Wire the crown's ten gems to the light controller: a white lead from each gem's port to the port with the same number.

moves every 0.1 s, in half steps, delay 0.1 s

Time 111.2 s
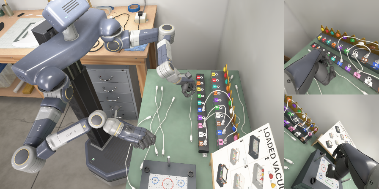C548 R478701353532592476591463482017t517525607i517569608m506544574r490540566l479540559e364678340 L543722431526591467445486418000t518463606i519443608m506456574r490460566l479461560e517673497

R427478451541526511500 L498554428511444490500
R428480453539526512500 L501562433511456490500
R422478449539530512500 L504572438510470493500
R418478446541532511500 L503578445508482494500
R424480452536530509500e462482523 L501570457
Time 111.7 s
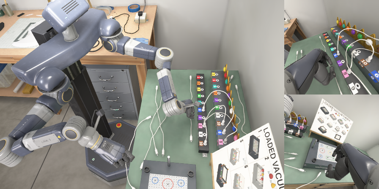C548 R457696339520598506584486447017t517525607i517569608m506544574r490540566l479540559e348674347 L544739413542591492483499401000t518463606i518443608m506457574r490460566l478461560e504682461

R441484466526524508500 L503552470
R470490483513514505500 L505528487497500499500
R493496499504504503500 L503510496
L501502502
hold
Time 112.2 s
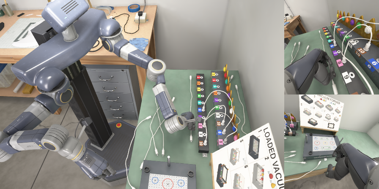C548 R447693333517596520575500434017t517525607i517569608m506544574r490540566l479540559e344671350 L544749407543590494486500401000t518463606i518443608m506457574r490460566l478461560e498686454

hold
hold
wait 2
L501498506
hold
hold
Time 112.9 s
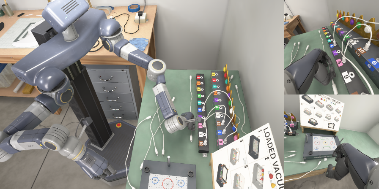C548 R447693333517597520575500434017t517525607i517569608m506544574r490540566l479540559e344671350 L544749407543590494485500401000t518463606i518443608m506457574r490460566l478461560e499686455

hold
L500520504
L501540506
L499540507
L498530505
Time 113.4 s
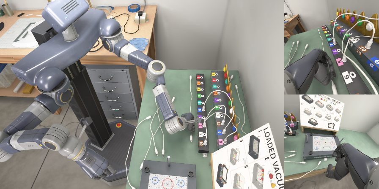C548 R447693333517597520575500434017t517525607i517569608m506544574r490540566l479540559e344671350 L544754408543590494486500401000t518463606i518443608m506457574r490460566l478461560e497689454

R500498504 L499520503
L498512501
L499506503
L497502504
L491498504
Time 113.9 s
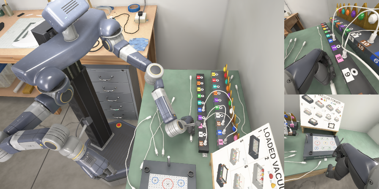C548 R447693333517597520575500434017t517525607i517569608m506544574r490540566l479540559e344671350 L544759408543590494485500401000t518463606i518443608m506457574r490460566l478461560e495690453

L483498506e506496504
L476498505
L471498505
L466498508
L463498507
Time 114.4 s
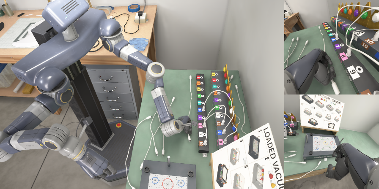C548 R447693333517597520575500434017t517525607i517569608m506544574r490540566l479540559e344671350 L539759409543590494485500401000t518463606i518443608m506457574r490460566l478461560e497691456

L465500506500502500500e498522510
L471500505e490538511
L483500506
L495496504500498500500
L499486503
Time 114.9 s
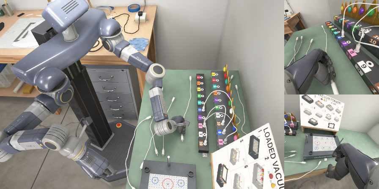C548 R447693333517597520575500434017t517525607i517569608m506544574r490540566l479540559e344671350 L532759409543590493485500401000t518463606i518443608m506457574r490460566l478461560e497696459

L498476501
L499462503
L499452503
L499450503
L501456502
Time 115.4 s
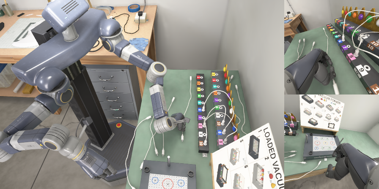C548 R447693333517597520575500434017t517525607i517569608m506544574r490540566l479540559e344671350 L532750409543590494485500401000t518463606i518443608m506457574r490460566l478461560e500692460

L501474502
L499488503
hold
hold
hold
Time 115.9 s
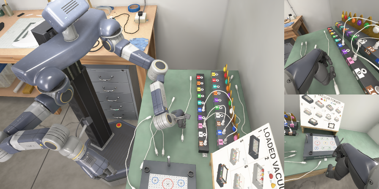C548 R447693333517597520575500434017t517525607i517569608m506544574r490540566l479540559e344671350 L532745409543590494485500401000t518463606i518443608m506457574r490460566l478461560e500691460

L497504499500520500500t500508500i499492499
L497508493503540501500t499511500i498488500e516500523
L495510489504554503500e522496532
L495510485504562503500t499506500i499495500e524496540
L493512486504566503500e524498546
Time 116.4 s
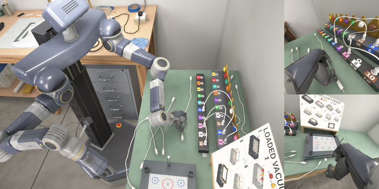C548 R447693333517597520575500434017t517525607i517569608m506544574r490540566l479540559e344671350 L531747406537591480450502414015t517474606i517431608m506457574r490460566l478461560e505691467

L493512486504568503500e526492550
L496512487504568503500
L498510486504566503500
L495512485504566503500e520488550
L495512485504566503500e520482550
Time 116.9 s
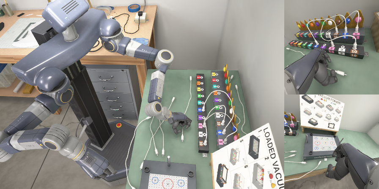C548 R447693333517597520575500434017t517525607i517569608m506544574r490540566l479540559e344671350 L529751401517593467408503460016t517475606i517431608m506457574r490460566l478461560e511689481

L497510484504564503500e516482548
L497510484502560504500e513484540
L498508486502550504500
L497506488502540504500
L497502495501522502500
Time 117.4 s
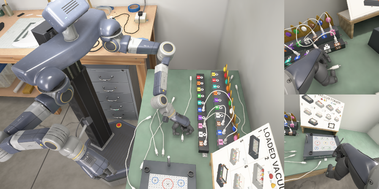C548 R447693333517597520575500434017t517525607i517569608m506544574r490540566l479540559e344672350 L527754396496594466401500511016t517475606i517431608m506457574r490460566l478461560e514685491

L498500501500508500500
hold
hold
L500512500500502500500t501496500i501504500
L500526500500504500500i501505500
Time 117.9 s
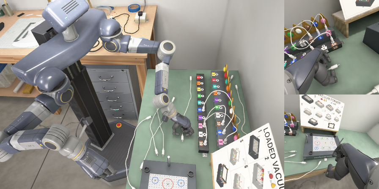C548 R447693333517597520575500434017t517525607i517569608m506544574r490540566l479540559e344672350 L527755396495594467401500515015t517475606i517432608m506457574r490460566l478461560e514685492

L499524503t501496500i501505500
L499514503i500505500e498504496
L499506503t500498500i500505500e500498496
Lt500498500i500505500
Lt500497500i501505500
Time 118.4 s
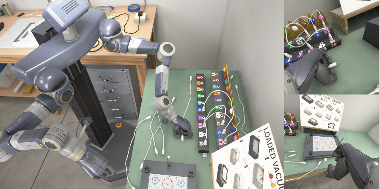C548 R447693333517597520575500434017t517525607i517569608m506544574r490540566l479540559e344672350 L527759395495594467401500516006t518470606i518440608m506457574r490460566l478461560e514686491

Lt500497500i501505500
Lt500496500i501505500
Lt500499500i500501499
Lt500497498i500504497m500500499r500500499l500500499
Lt501493496i501508495m500500497r500500497l501500497
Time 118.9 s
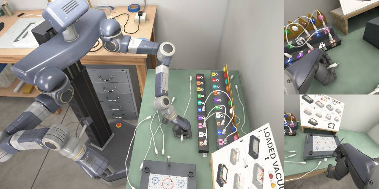C548 R447693333517597520575500434017t517525607i517569608m506544574r490540566l479540559e344672350 L527759396495594467401500516002t517467606i519443608m506457574r490460566l478461560e514686491

L499492503t501489494i502511494
L499482503m500500497r500500497l501499497
L501470502t501489495i502511495m500500497r500500497l501500497
L499462503i502511494m500500497r500500497l501500498
L499456503m500500497r500500497l500500498e507474505
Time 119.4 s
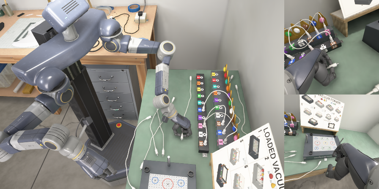C548 R447693333517597520575500434017t517525607i517569608m506544574r490540566l479540559e344672350 L527753396495594467401500516000t518466606i520445608m506456569r490460561l479461555e515684492

L499454503t501489494m500500497r500500497l500500498e507470501
L501460502
L499472503m500500497r500499498l500499498
L499484503
L498492501
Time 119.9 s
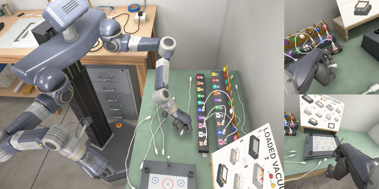C548 R447693333517597520575500434017t517525607i517569608m506544574r490540566l479540559e344672350 L527745396495594467401500516000t516466606i523446608m506456565r490460558l479460552e516679493

Lt503488494m500499498r500499499l500499499
hold
hold
Lt504488493r499499499
L499508503
L499524503
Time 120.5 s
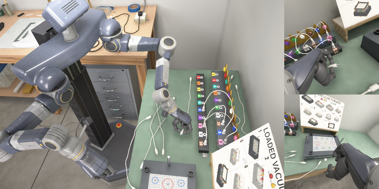C548 R447693333517597520575500434017t517525607i517569608m506544574r490540566l479540559e344671350 L527745395495594467401500516000t517466606i523445608m506455563r490458557l478459551e516679493

L499538503
L499544503e495522494
L499544503e495518494
L501536502
L499524503
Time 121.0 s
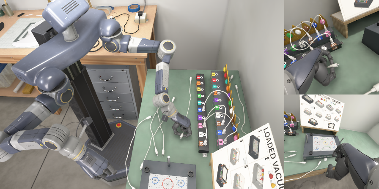C548 R447693333517597520575500434017t517525607i517569608m506544574r490540566l479540559e344671350 L527755395495594467401500516000t518466606i523445608m506455563r490458556l478459551e514685491

L499510503
L499502503
Lt504488493i498511493r500499499
hold
hold
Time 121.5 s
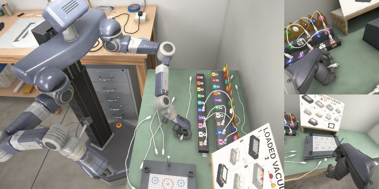C548 R447693333517597520575500434017t517525607i517569608m506544574r490540566l479540559e344672350 L527758395495594467401500516000t519466606i521445608m506455563r490458556l478459551e514686491

Li501510494
hold
Lt501493497i500506497
Lt500499500i499502499
Lt500501500i499499500
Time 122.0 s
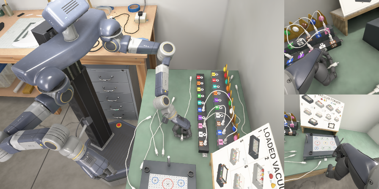C548 R447693333517597520575500434017t517525607i517569608m506544574r490540566l479540559e344672350 L527758395495594467401500516001t520466606i520445608m506455563r490457556l478459551e514686491

Lt500503500i500498499
Lt500504501i499497499
Lt499506500i499492499m500500502r500501501l500501501
Lt498509501i498488500m500501506r500503503l501502503
Lt497505501i498491500m500500506r500502506l501502505
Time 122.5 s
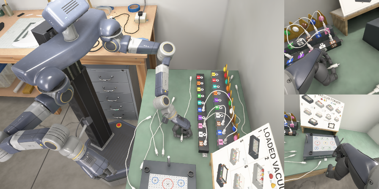C548 R447693333517597520575500434017t517525607i517569608m506544574r490540566l479540559e344672350 L527758395495594467401500516010t520472607i519438608m506456564r490458556l478459552e514686491

Lt498502500m500500506l500500504
Lm500500505r500500503l500500503
L499496503m500501504r500500502
L499488503m500500503r500500502l500500502
L499482503r500500502
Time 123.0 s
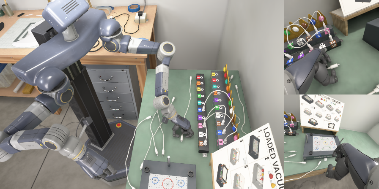C548 R447693333517597520575500434017t517525607i517569608m506544574r490540566l479540559e344672350 L527757395495594467401500516016t518475607i517431608m506457573r490460563l478460557e514685492

L499478503m500500501r500500502l500500502
L501480502r500500502l501500501
L501488502r500500502l501500501
hold
Ll500501501
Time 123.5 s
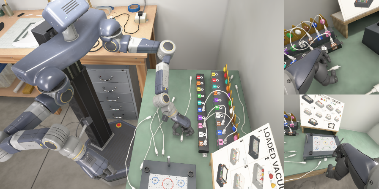C548 R447693333517597520575500434017t517525607i517569608m506544574r490540566l479540559e344672350 L527753395495594467401500516016t518475607i517431608m506456574r490460566l479461560e515684492

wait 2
L499502503490504503500e501504515
L496504502479508503500
L496502502476508505500
L496502502479508503500
L498500501487504502500
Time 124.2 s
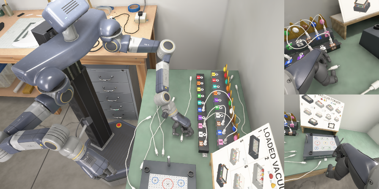C548 R447693333517597520575500434017t517525607i517569608m506544574r490540566l479540559e344672350 L526754395490589455402500521016t518475607i517431608m506456574r490460566l478461560e514688500

L498500501
L498500501498500501500
hold
L501498502
hold
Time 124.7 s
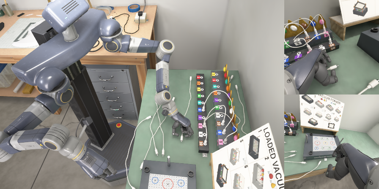C548 R447693333517597520575500434017t517525607i517569608m506544574r490540566l479540559e344672350 L526754394489587451403500522016t518475607i517431608m506456574r490460566l478461560e514689501

hold
hold
L499512503t500495500i501505500
L501524502e496510495
L501524502i501505500e497508495
L499516503i500505500
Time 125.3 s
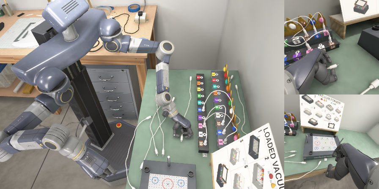C548 R447693333517597520575500434017t517525607i517569608m506544574r490540566l479540559e344672350 L527758394489587451403500522010t518471607i518436608m506457574r490460566l478461560e513691500

Lt500499500i500505500
R499498503 Lt500498500i500505500
Lt500497500i501505500
Lt500496500i501505500
Lt500496500i501505500
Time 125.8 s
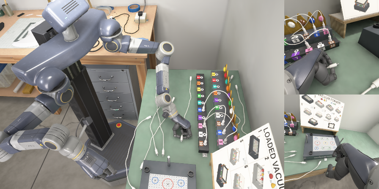C548 R447693333517597520575500434017t517525607i517569608m506544574r490540566l479540559e344672350 L526759394489587451403500522003t518468607i519443608m506457574r490460566l478461560e513691500

Lt500501499i500501499
Lt500497497i500504496m500500499r500500499l501499499
Lt501492495i502508494m500500497r500500497l501500497
L499492503i502508496
L499482503t500496499i501505499m500500497r500500497l501500497
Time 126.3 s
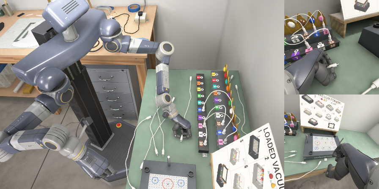C548 R447693333517597520575500434017t517525607i517569608m506544574r490540566l479540559e344672349 L526758394489587452403500522001t518466606i520444607m506457572r490460564l479461557e513691500

L501470502i500505498m500500497r500500497l501499497
L501462502m500500497r500500497
L499456503m500500497r500500497l500500498e510470502
L498454501m500500497r500500497l500500498e510468502
L499460503e507474501
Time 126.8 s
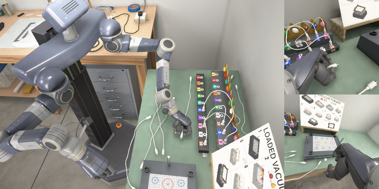C548 R447693333517597520575500434017t517525607i517569608m506544574r490540566l479540559e344672350 L526748394489587451403500522001t518466606i519444608m506456567r490460559l479460554e515685501

L499470503m500500497r500499498l500499498
L499484503
L501492502
Lm500499498r500499499l500499499
hold
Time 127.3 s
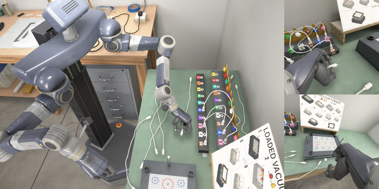C548 R447693333517597520575500434017t517525607i517569608m506544574r490540566l479540559e344672350 L526744394489587451403500522001t518466606i519444608m506456564r490459557l479459552e515683502

hold
L461494497503500496500r499499499
L422488491507498492500e499504461
L392482483510496493500t500495497i500505497r499499499e497498435
L378480481512494497500t501494496i501507496r500499499e492496415
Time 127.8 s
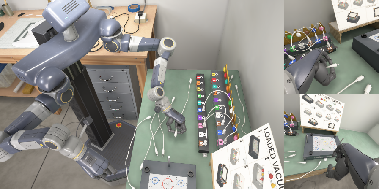C548 R447693333517597520575500434017t517525607i517569608m506544574r490540566l479540559e344672350 L513742392493589455402503521001t518466606i519444608m506455563r490458556l478458551e515683494

L371478482514494502500t501493496i501508496e482502402
L378476481519496502500t501492496i502509495e474498395
L413468480528506493500t501491495i502510494e473472398
L461458479536518483500t501490494i502511493
L530454483541532478500
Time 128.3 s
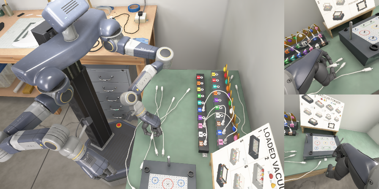C548 R447693333517597520575500434017t517525607i517569608m506544574r490540566l479540559e344672350 L487735387498597476403504524001t518466606i521444608m506455563r490457556l478458551e509678468

L586458494541542476500t501491495i500509494
L615462509541548474500t501490494i499510493e521436534
L620468522538550473500i499510494e521438548
L617472535534552470500e520448555
L613474541531552467500t503490494i495509495e518452565
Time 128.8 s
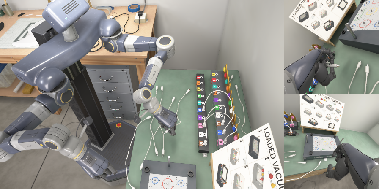C548 R447693333517597520575500434017t517525607i517569608m506544574r490540566l479540559e345672349 L516725391520597509425509566000t516465606i526446607m506455563r490457556l478458551e514661477

L610478544526550463500e514456566
L609480547525548459500
L609480547523546456500
L609486552521544452500e504476563
L605498560521540448500e503488565
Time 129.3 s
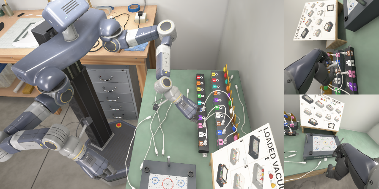C548 R447693333517597520575500434017t517525607i517569608m506544574r490540566l479540559e344672350 L548720403561578513466512593000t519465606i519445608m506455563r490457556l478458551e516652494

L597510568520536446500e504512567
L594526566518532449500e505538560
L595536554512524456500
L585540530506514471500
L571542508498504483500t501491495i502509494
